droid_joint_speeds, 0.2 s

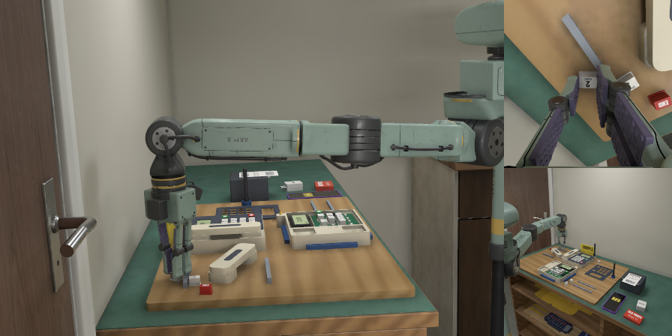R joints -39 97 93 36 84 95 128, 882 249 45, 0 0 -100, -82 58 0, 19. Torso joints 596. Base. Camera 745 1412 436, -1 -98 -18, -100 2 -5

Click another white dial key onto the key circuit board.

[0.02, 0.07, -0.01, -0.04, -0.01, 0.07, 0.06, 0.88, 0.000, 0.000, 0.000, 0.00]
